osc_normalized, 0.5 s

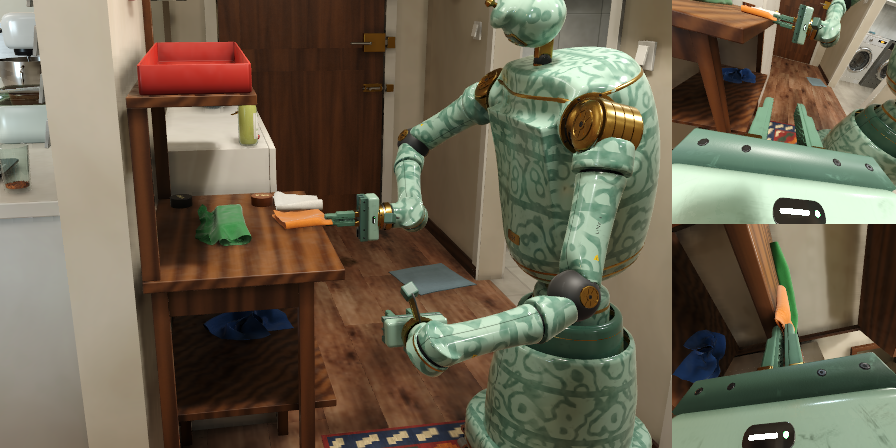R 550 -211 786, 100 0 -1, 1 -1 100, 4. L 488 214 722, 0 -98 -18, -100 0 0, 31. Base. Camera 848 1419 1324, -18 -93 -31, -98 19 0

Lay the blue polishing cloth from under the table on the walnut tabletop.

[-0.033, -0.003, 0.001, -0.001, -0.006, 0.007, 0.27, 0.000, 0.000, 0.000, 0.000, 0.000, 0.000, 0.44, 0.000, 0.000, 0.000]
